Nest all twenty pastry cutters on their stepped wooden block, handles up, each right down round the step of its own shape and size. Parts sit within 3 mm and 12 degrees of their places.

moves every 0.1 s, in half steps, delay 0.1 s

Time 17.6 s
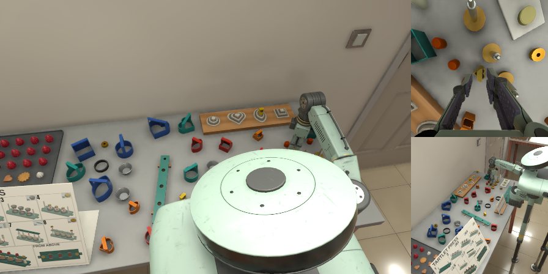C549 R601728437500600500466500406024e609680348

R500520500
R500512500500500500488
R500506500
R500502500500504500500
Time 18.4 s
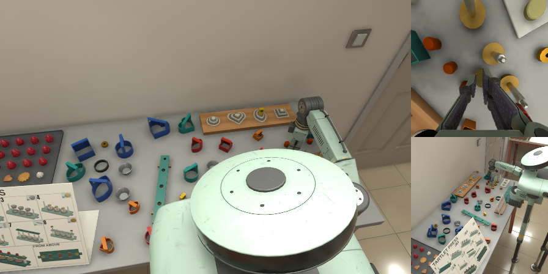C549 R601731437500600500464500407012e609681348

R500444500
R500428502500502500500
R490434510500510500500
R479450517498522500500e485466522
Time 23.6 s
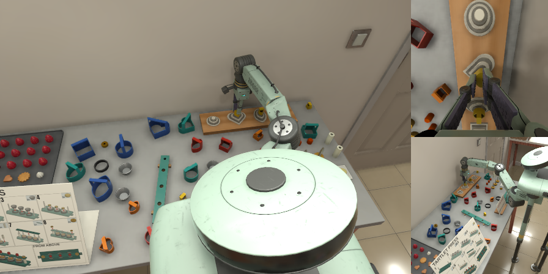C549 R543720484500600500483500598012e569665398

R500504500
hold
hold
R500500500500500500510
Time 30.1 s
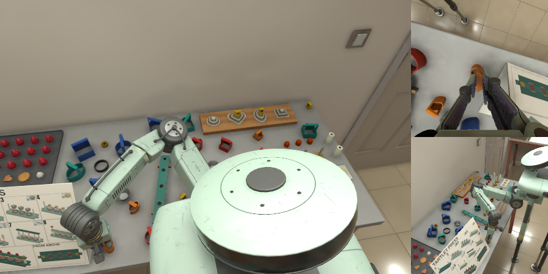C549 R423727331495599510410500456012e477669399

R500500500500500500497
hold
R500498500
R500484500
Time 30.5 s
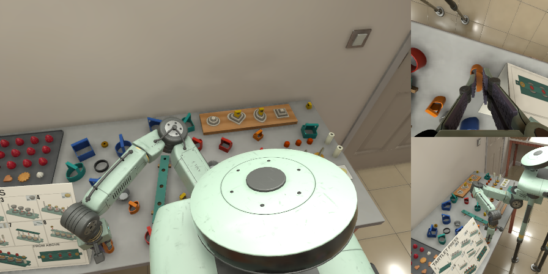C549 R423727331495599510410500456012e477669399

R500468500
R500444500
R500424500
R500406500e510456486
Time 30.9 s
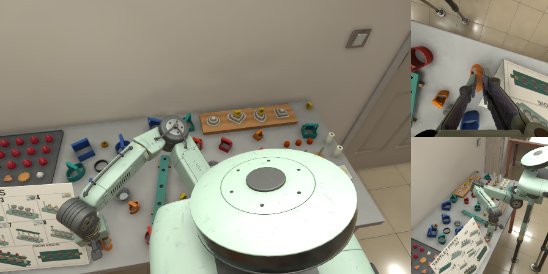C549 R423717331495599510410500456012e478665398

R500394502e513452484
R506392508500498500500e516456487
R515400519500494500500e524466495
R536430545500488500500
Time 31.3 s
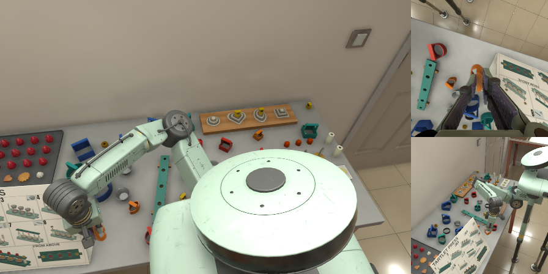C549 R424695333495599510411499455012e482656396

R558466570500482500500
R569494586500480498500e586532555
R569506588502480498500e606520548
R571510586502480498500e625506536
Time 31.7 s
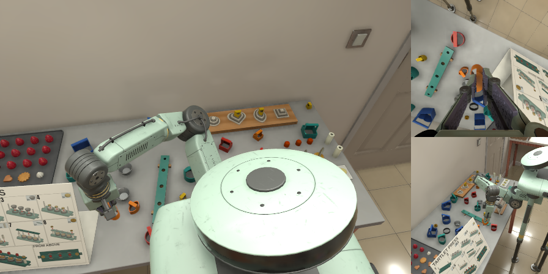C549 R437691349493599509418499443012e499660406

R571510584500480500500e629508526
R571510586500480500500e632510517
R571510586500478498500e632510505
R571508586502478498500e626516496
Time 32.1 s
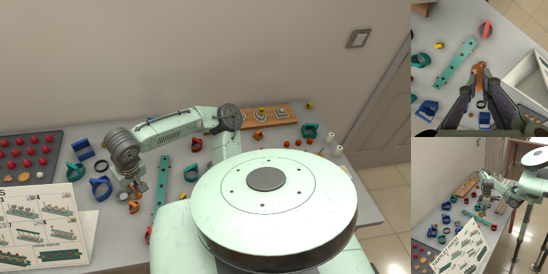C549 R452693367492599508428499431012e527663410

R569508584502480498500e625510484
R569508586500480498500e625504472
R571508586500480498500e617504464
R571508588502480500500e607512462
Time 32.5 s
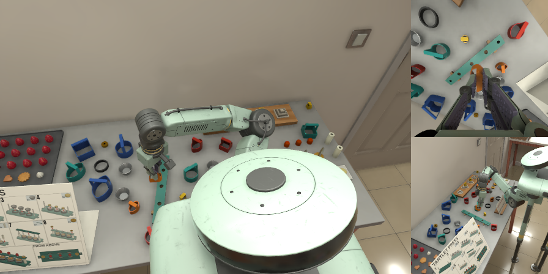C549 R466694385491599506439499421012e553665406

R571508588502480500500e598512457
R569508584500478500500e584506455
R569508584500478498500e574504455
R569506584502480500500e562498454
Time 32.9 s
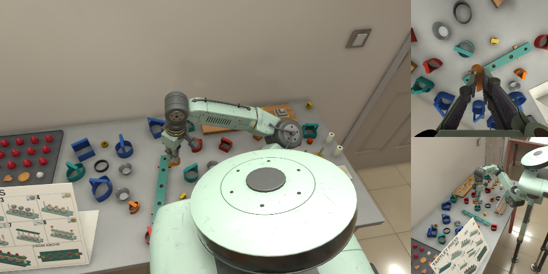C549 R481696403490599505451499413012e572667397

R571508586502480500500e553506460
R569508584502480500500e541500463
R569508584502478498500e533506473
R569508584502478498500e523514485
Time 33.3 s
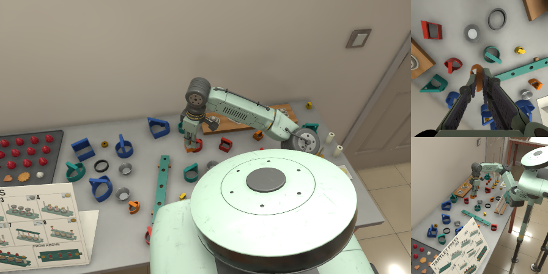C549 R496698422489599504465499406012e582668389

R567508584502478500500e519502483
R569508586502480500500e512500486
R569506586502480498500e506510498
R567510586502480498500e500504502
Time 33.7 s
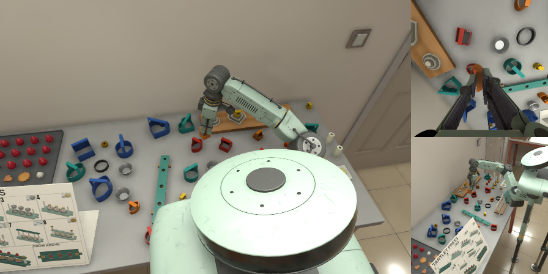C549 R510699440488599502479500402012e585670387

R567510588502478498500e494490502
R569508586502478500500e490496510
R567506584502478500500e483506519
R569508588502480500500e477510527
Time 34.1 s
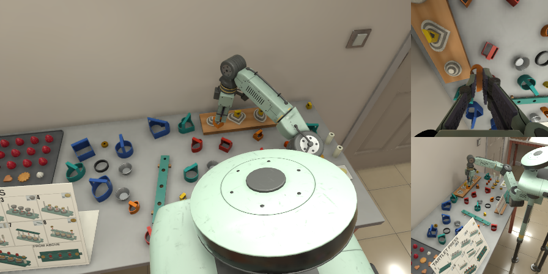C549 R525701458488599500494500400012e583670389

R567508588502480498500e469508531
R565508584502480498500e461506539
R561508580502480498500e455504538
R554512570502482498500e455504536
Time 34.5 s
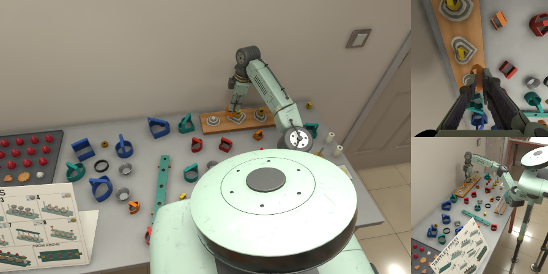C549 R540703476488599499509500400012e575672396

R540514555502486498500e459504531
R523518537502490498500e473506521
R509520520502494498500
R500514508
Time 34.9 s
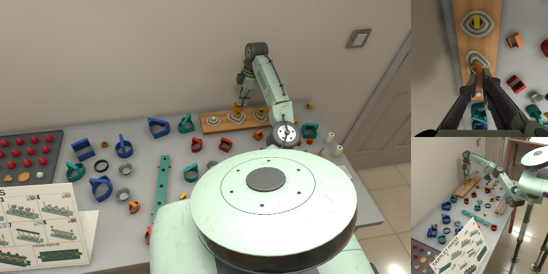C549 R546707484489599498517500401012e569673400

R498504504500498500500
hold
hold
R498516500502500500500
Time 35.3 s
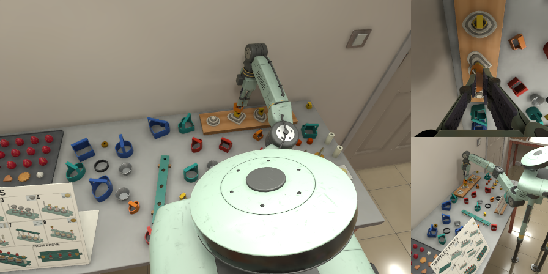C549 R546707484489599498517500402012e569674401

R498532500
R500540500
R500536500
R498530500
